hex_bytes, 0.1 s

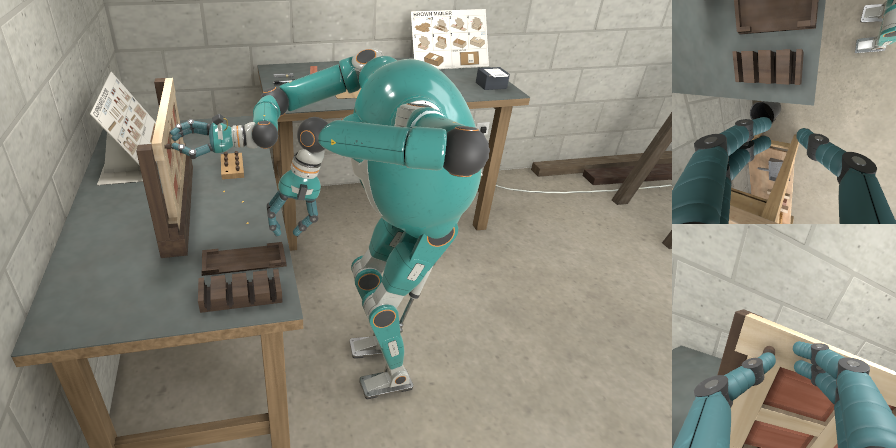R -418 616 1272, -99 1 -17, -16 -43 89, 19, tips 0 -18 144, 12 18 146, -12 18 146. L -101 682 964, -27 96 -6, 95 28 16, 27, tips 0 23 146, 12 -22 147, -12 -22 147. Base. Camera 1703, 1 57 82, 100 -1 0

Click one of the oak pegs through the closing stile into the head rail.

80480A82C800800800D5C8007F580C800800800800800800800800800800800800C7A8008008008008008008008008007FC803800
